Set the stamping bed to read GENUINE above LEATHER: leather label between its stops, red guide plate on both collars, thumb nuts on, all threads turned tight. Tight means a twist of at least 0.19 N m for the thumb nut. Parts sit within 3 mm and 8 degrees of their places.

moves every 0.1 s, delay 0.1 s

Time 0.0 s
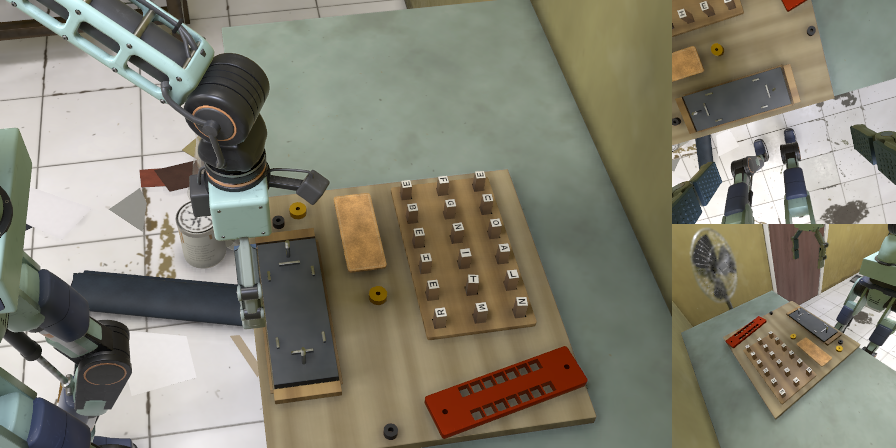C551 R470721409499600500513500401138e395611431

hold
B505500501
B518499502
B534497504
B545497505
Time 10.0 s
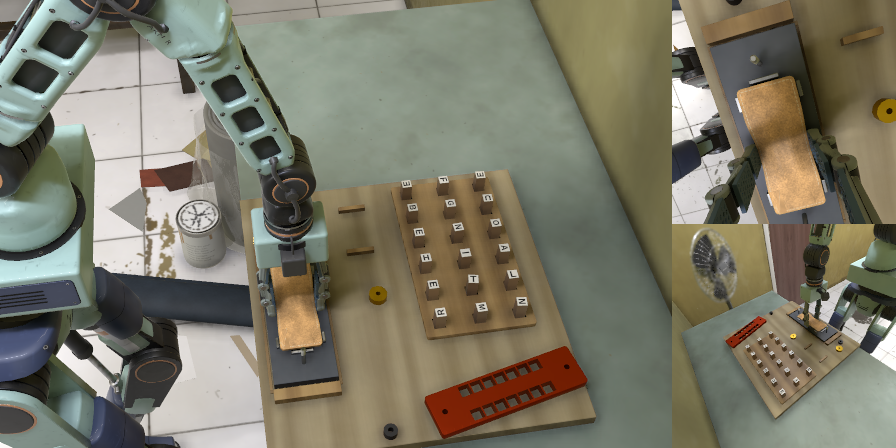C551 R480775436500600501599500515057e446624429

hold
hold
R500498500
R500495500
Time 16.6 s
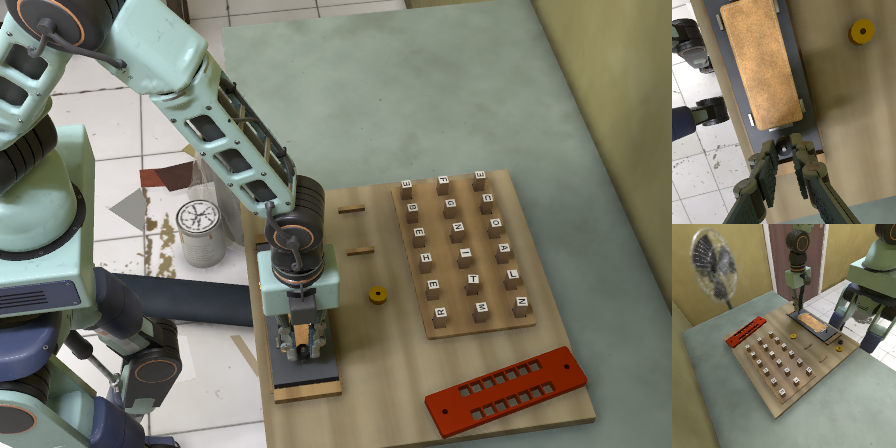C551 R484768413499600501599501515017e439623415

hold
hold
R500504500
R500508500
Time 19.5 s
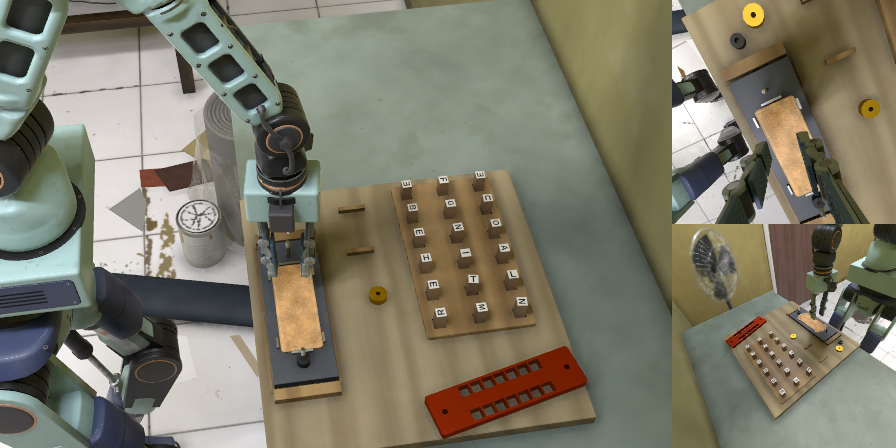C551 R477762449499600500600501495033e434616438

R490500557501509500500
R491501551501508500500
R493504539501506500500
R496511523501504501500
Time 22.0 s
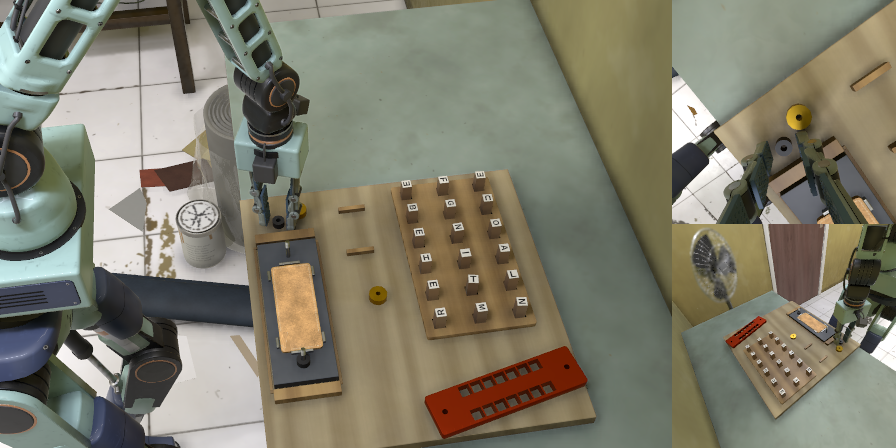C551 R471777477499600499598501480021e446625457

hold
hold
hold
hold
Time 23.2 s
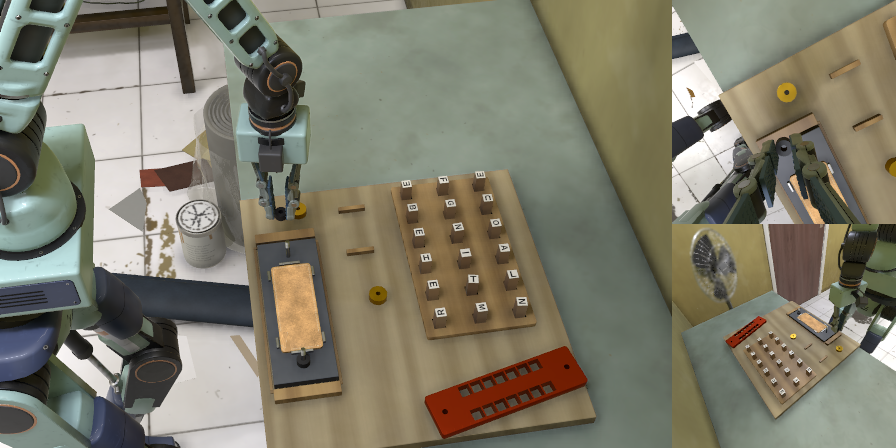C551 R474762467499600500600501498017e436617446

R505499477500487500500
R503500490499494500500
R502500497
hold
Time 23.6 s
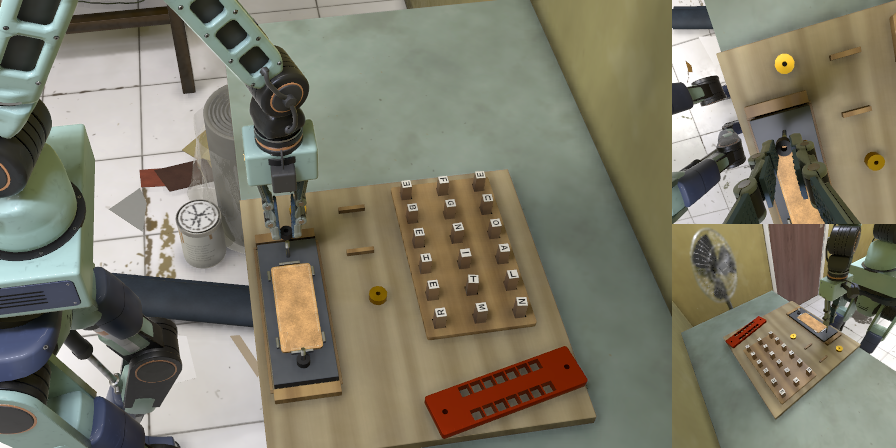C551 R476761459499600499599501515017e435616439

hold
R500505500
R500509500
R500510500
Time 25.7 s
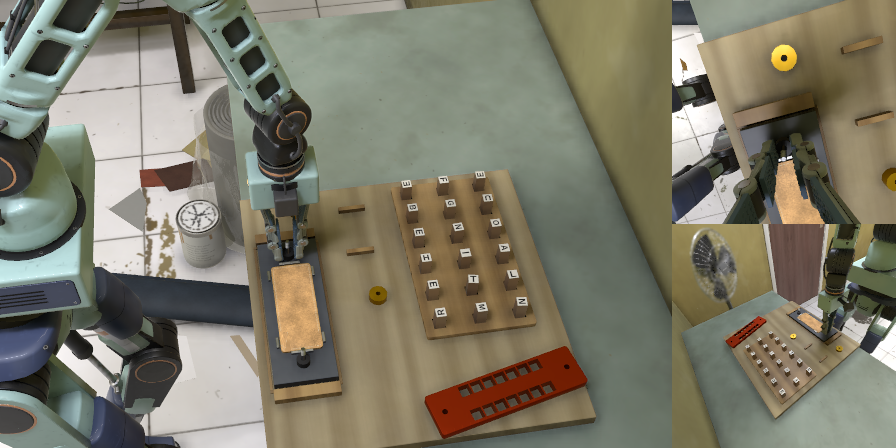C551 R476774459499600499599501515017e446623442

hold
R500500500500500500510
hold
hold
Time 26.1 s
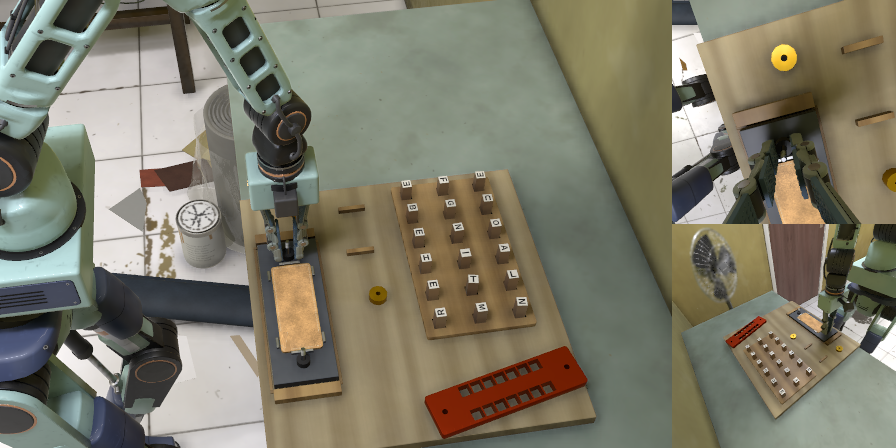C551 R476774459499600499599501515026e446623442

hold
R500498500
R500495500
R500487500
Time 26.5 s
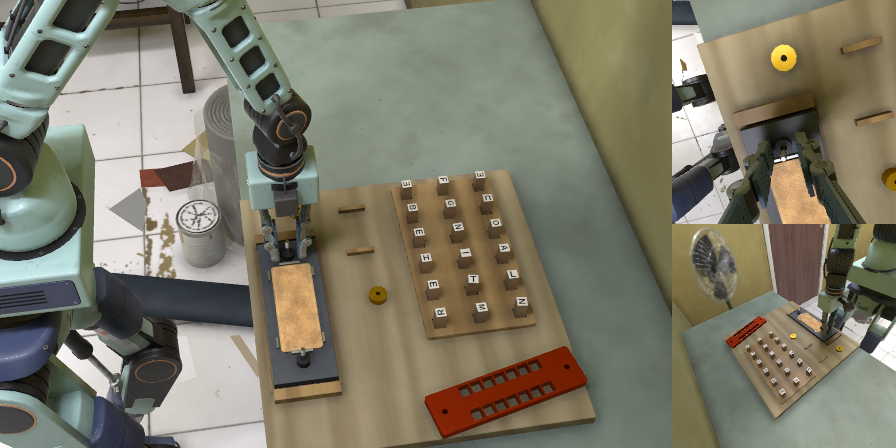C551 R476773459499600499599501515027e446623442

R500478500
R502475499500501500540
R505479496500502500540
R513487490500506500540
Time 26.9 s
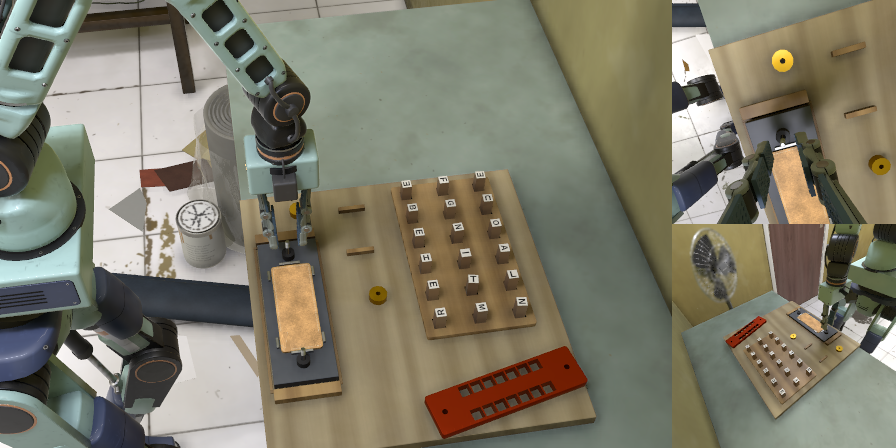C551 R477763458500600499599500513038e437618439

R525495482501513500539
R536499474501518500500
R543500468500521500500
R545500466500523500500
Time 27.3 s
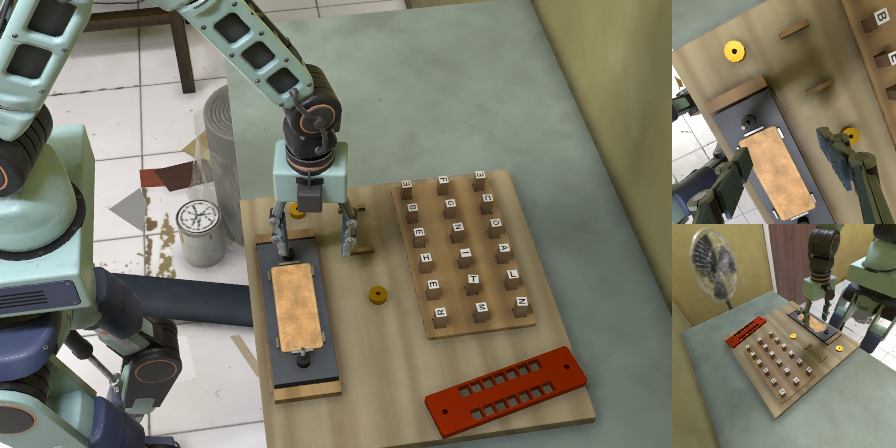C551 R492762448499600500599501489077e442621434

R546500465500523500500e522516493
R546501466500523500500e522517494
R547500466499523499500e523519492
R547500465499524499500
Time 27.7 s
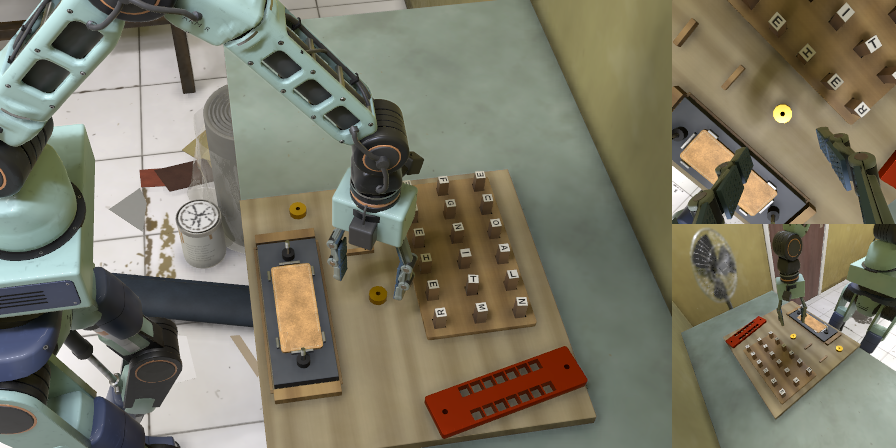C551 R512762433499600500589502454077e452629430

R546500466499523499500
R546501467499523499500
R546501467500523499500
R546505465500523499500
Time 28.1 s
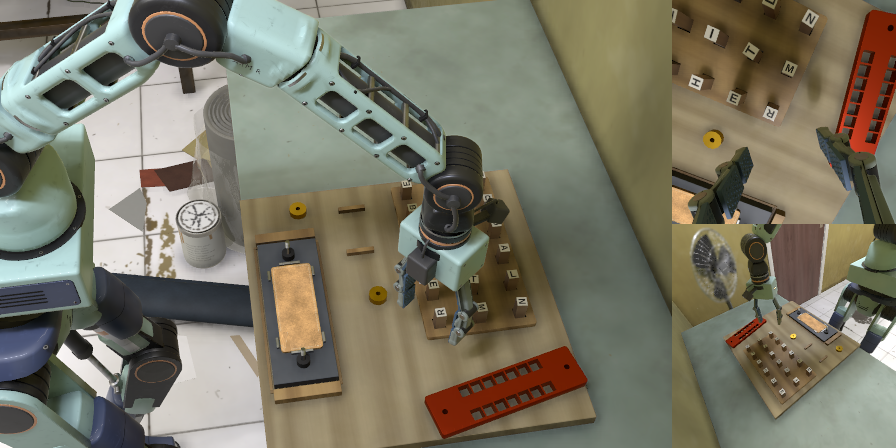C551 R533762418498600501567502426077e463641426

R545511466500523499500
R542517470499521499500
R534521476499516498500
R523519485499510498500
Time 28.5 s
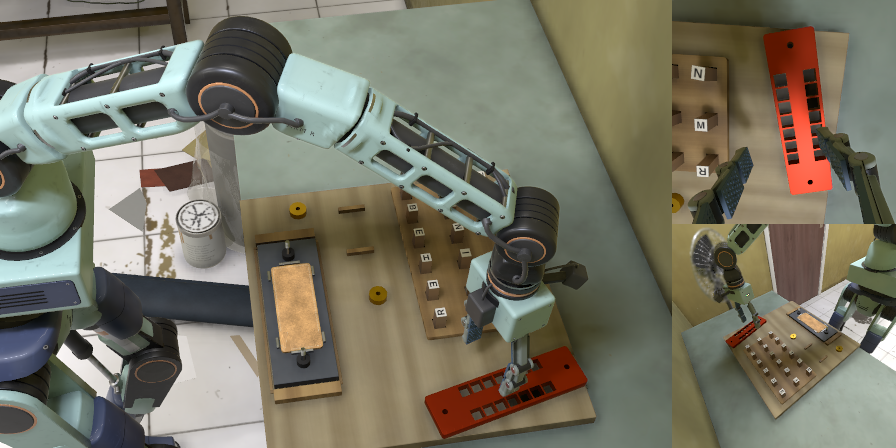C551 R550769405498600501541501409077e474660422

R512512492499505499500
R505505498500502499500
R501501500
hold
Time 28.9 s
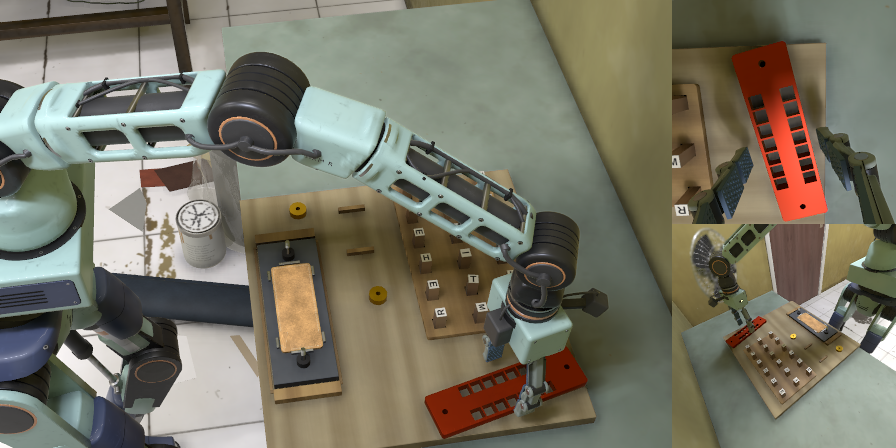C551 R553772403499600501537501407077e477666421

hold
R500504500
R500509500
R500512500
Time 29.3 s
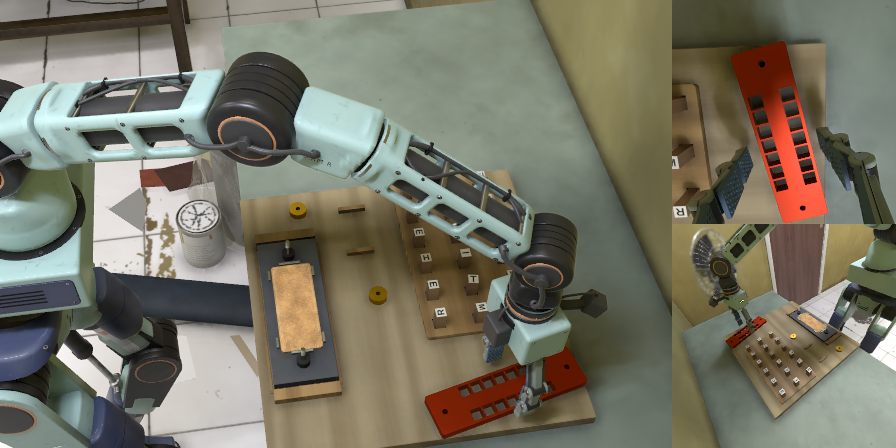C551 R553774403499600501537501407077e476666421

R501511500
R500508500
R500506500
hold
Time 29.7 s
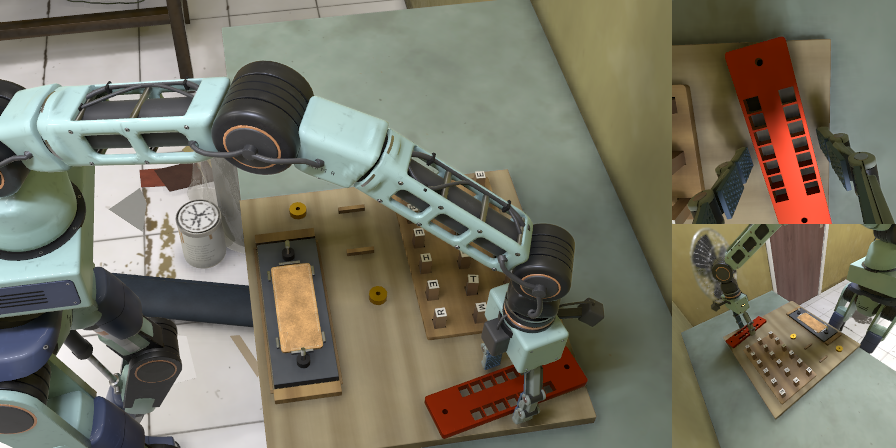C551 R553778403499600501537501407077e478669420

hold
R500500500500500499460
R500500500500500500460
R500500500500500500460
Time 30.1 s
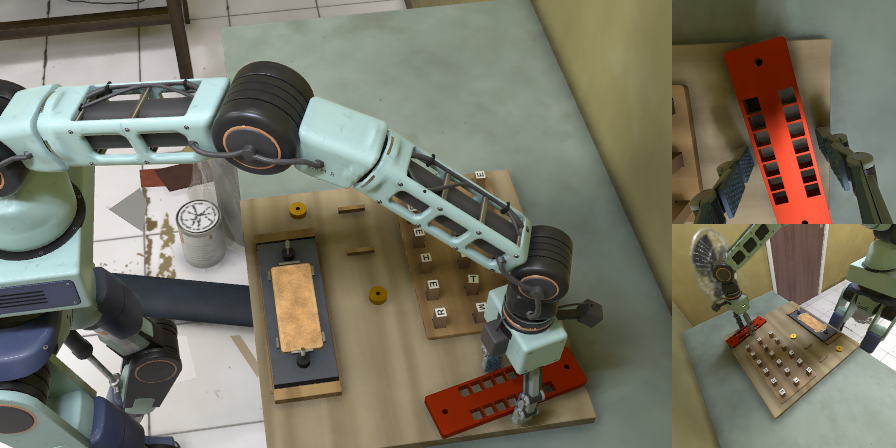C551 R554778403500600501537501407065e477668420

R500500500500500500460
R500500500500500500490
R500500500500500500490
R500500500500500500490
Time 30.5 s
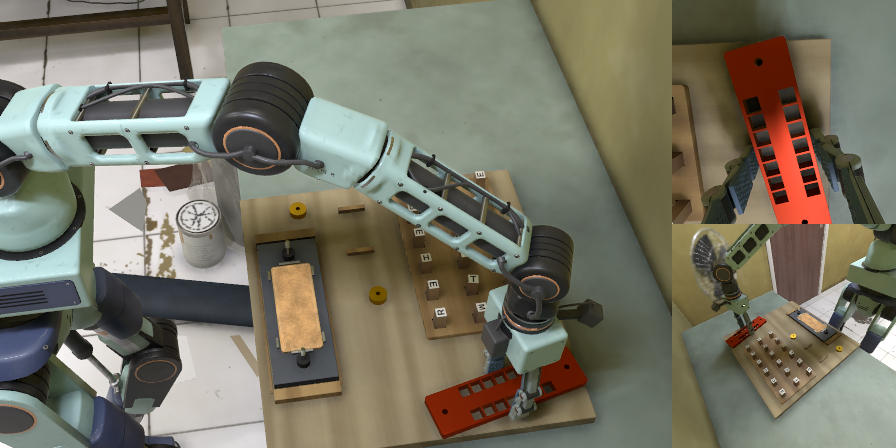C551 R554778403499600501537501407061e477668420

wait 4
R500497500
R500492500
R500480500
R500471500
R498466501500499500500
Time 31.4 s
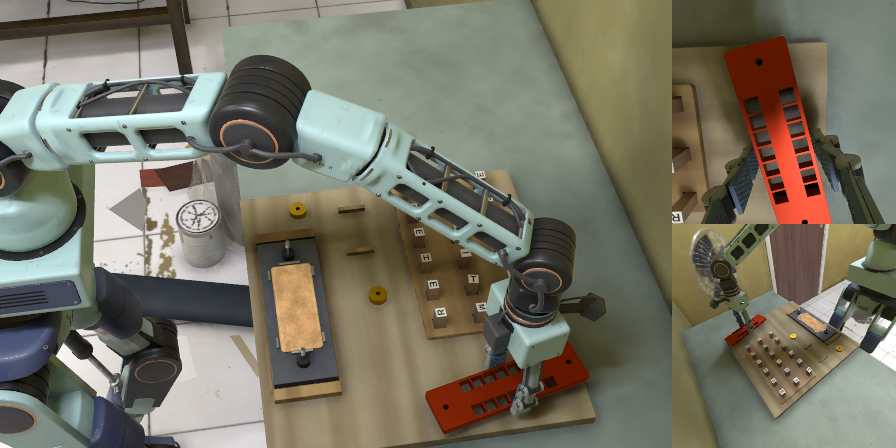C551 R554771403499600501537501407061e476664421

R493470503500497500500
R481481508500491500500
R469491514500484500500
R458495519500478500500
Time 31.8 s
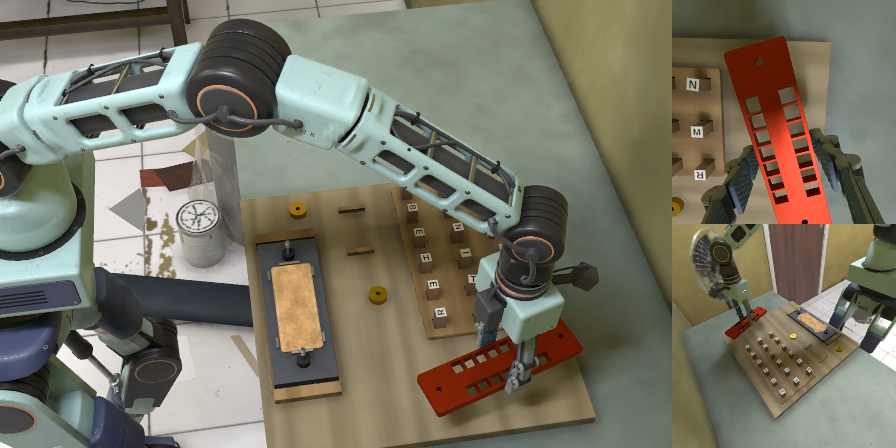C551 R546763407500600501549500413061e470651422

R451497523500474501500
R448499524500473501500
R447500525500473502500
R447499524500473502500
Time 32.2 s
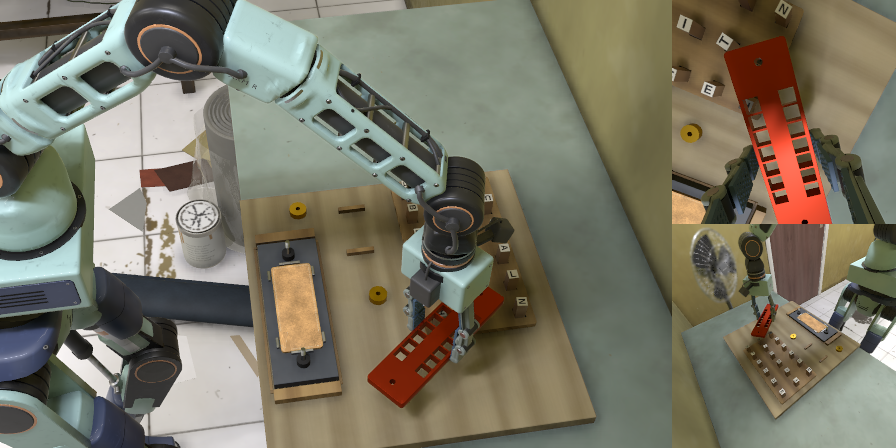C551 R526762416501600500577500436061e460638423

R447499523500473501500
R447499523500473501500
R447499524500473501500
R447499525501472502500
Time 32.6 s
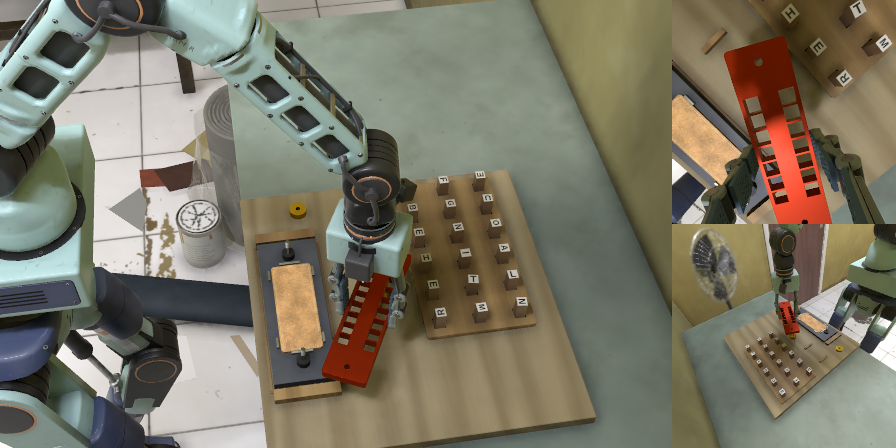C551 R500762427501600500598499478061e444623426

R450499523501474502500
R460499518500479501500
R470499514500485501500
R483499508500491501500
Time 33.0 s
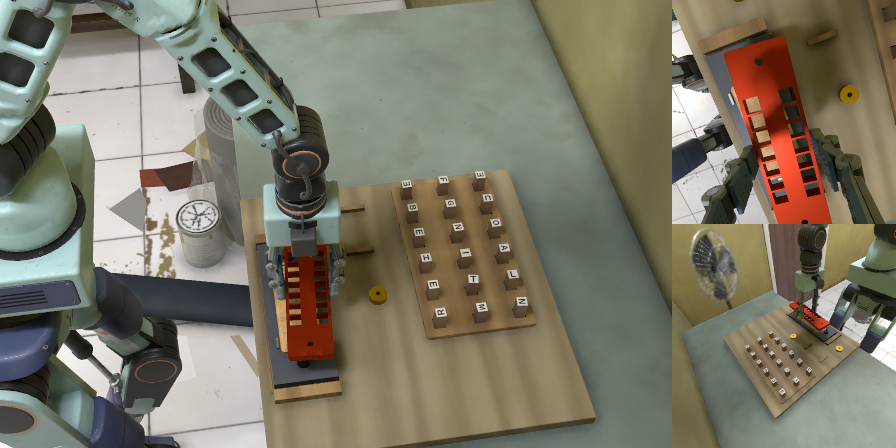C551 R483762435500600500600500509061e437618428

R493499503
hold
hold
hold
R500503500
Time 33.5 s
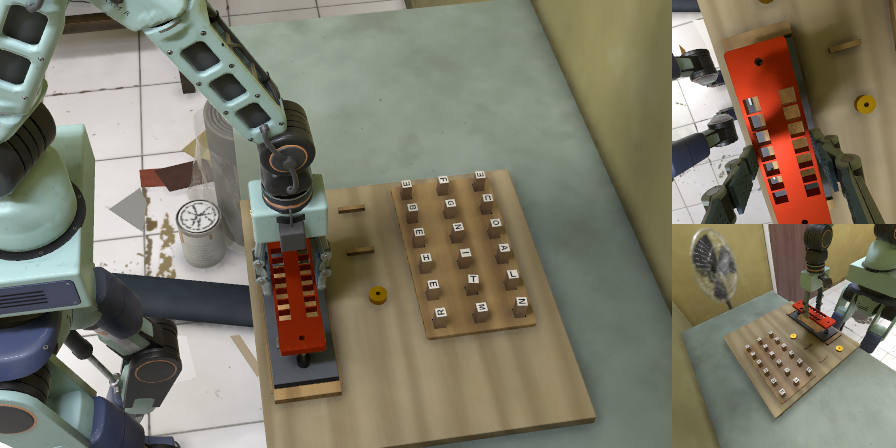C551 R480762436499600500599501515061e434617428

R500507500501499500500
R500509499
R501508499
R500507500
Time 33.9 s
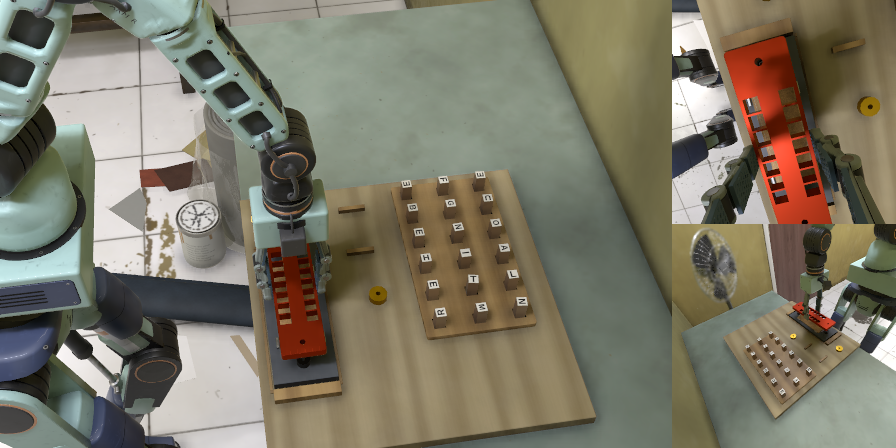C551 R480765436499600501599501516061e438619427

R500507501
R500506500
R500504500
R500502500
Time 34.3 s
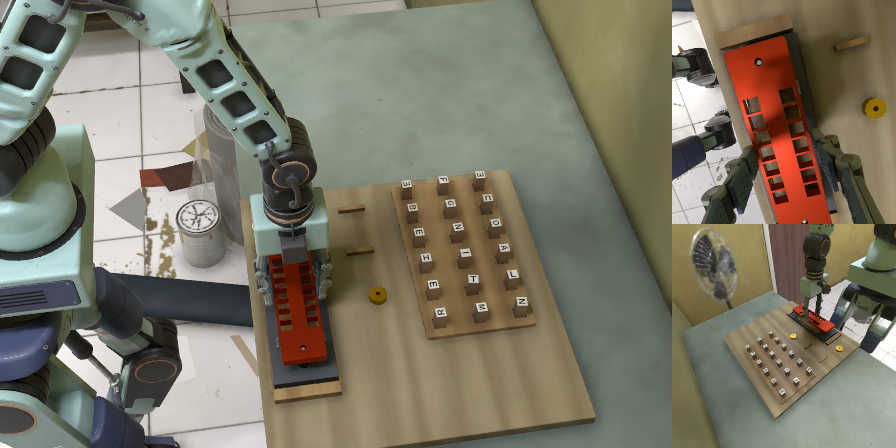C551 R480768436499600501599501516061e440620427

hold
hold
hold
R500500500
R500501499
